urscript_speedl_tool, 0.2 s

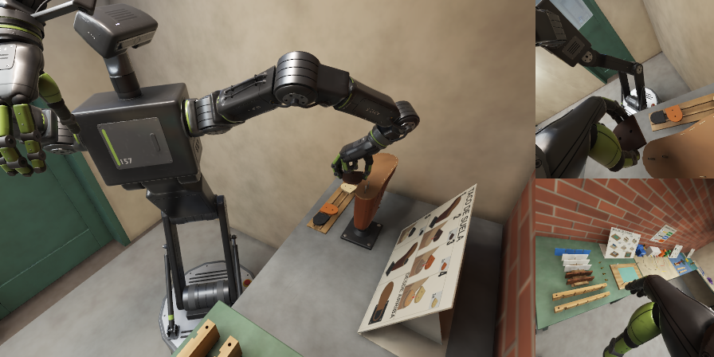R -335 174 375, 0 100 0, 10 0 -100, 96, tips 15 -12 123, 21 106 124, 4 106 125, -13 107 122, -28 104 102. L 208 511 704, 1 100 0, 94 -1 -35, 53, tips 15 -13 124, 23 -81 125, 6 -81 125, -10 -42 56, -22 -42 51. Base. Camera 781, -6 58 81, 100 10 0

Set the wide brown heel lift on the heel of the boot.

speedl(in_tool([0.000, 0.000, 0.000, 0.00, 0.00, 0.00]), a=5) # right
rq_move(0) # right
set_thumb([0.000, 0.000, 0.000]) # right
set_index([0.000, 0.000, 0.000]) # right
set_middle([0.000, 0.000, 0.000]) # right
set_ring([0.000, 0.000, 0.000]) # right
set_little([0.000, 0.000, 0.000]) # right
speedl(in_tool([-0.038, 0.017, 0.011, 0.01, 0.00, 0.66]), a=5) # left
rq_move(153) # left
set_thumb([0.000, 0.000, 0.000]) # left
set_index([0.000, 0.000, 0.000]) # left
set_middle([0.000, 0.000, 0.000]) # left
set_ring([0.000, 0.000, 0.000]) # left
set_little([0.000, 0.000, 0.000]) # left
set_base([0.000, 0.000, 0.00])
